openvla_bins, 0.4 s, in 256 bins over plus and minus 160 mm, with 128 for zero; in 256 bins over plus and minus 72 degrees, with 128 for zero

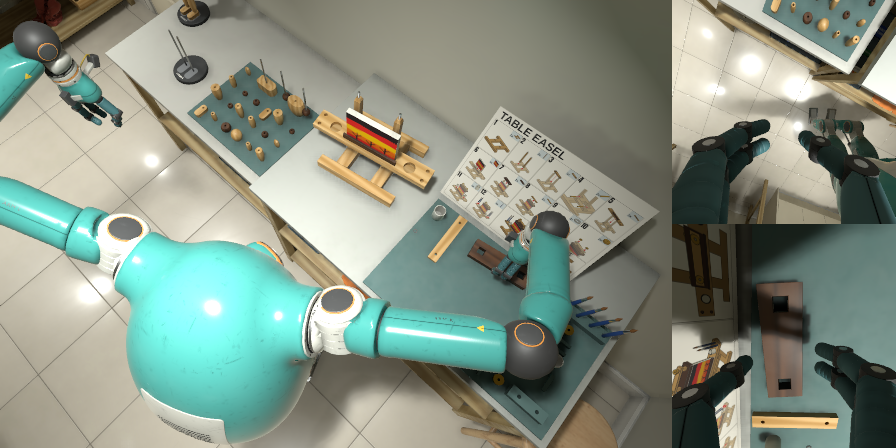R 450 93 1061, 2 36 93, -57 77 -29, 68, tips 0 -43 146, 12 42 147, -12 42 147. L -546 -251 964, 2 36 93, 95 30 -13, 30, tips 0 25 146, 12 -23 147, -12 -23 147. Base. Camera 1102, -2 -36 -93

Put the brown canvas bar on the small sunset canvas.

128 130 133 128 128 128 138 128 128 128 128 128 128 128 128 128 128 128 128 128 128 128 61 128 128 128 128 128 128 128 128 128 128 128 128
